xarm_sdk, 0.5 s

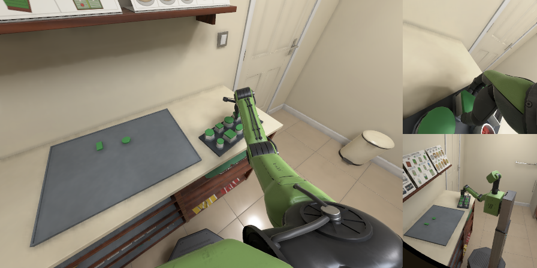R 666 -432 61, -1 -3 -100, 78 -62 1, 44, tips 14 16 124, 24 75 125, 6 76 125, -10 44 55. Base. Head -18 48. Camera 122 -23 593, 64 -21 -74, -31 -95 0
arm.set_servo_cartesian([665.8, -432.2, 60.9, 179.4, 2.0, 51.6])
arm.set_gripper_position(389)
arm.move_thumb(13.8, 16.5, 124.3)
arm.move_index(23.7, 75.1, 125.0)
arm.move_middle(6.3, 75.7, 125.3)
arm.move_ring(-10.0, 43.6, 55.4)
base.move(0.0, 0.0, 0.0)
head.move(-18.0, 48.1)

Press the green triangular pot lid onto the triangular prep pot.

arm.set_servo_cartesian([665.5, -432.4, 69.4, 180.0, 2.3, 51.6])
arm.set_gripper_position(256)
arm.move_thumb(18.8, 49.5, 115.3)
arm.move_index(22.0, 57.9, 121.2)
arm.move_middle(5.5, 59.5, 121.0)
arm.move_ring(-10.0, 43.7, 55.4)
head.move(-17.9, 48.1)
